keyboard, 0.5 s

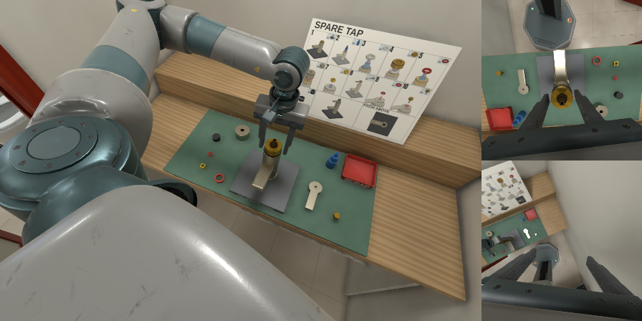R 416 -58 93, 12 99 -7, 54 -12 -83, 128. L 100 534 415, 0 100 0, -94 0 35, 64. Base. Head 44 56. Camera 718, 0 83 56, 100 0 0

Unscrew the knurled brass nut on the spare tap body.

L> a1 r1 w1 e61
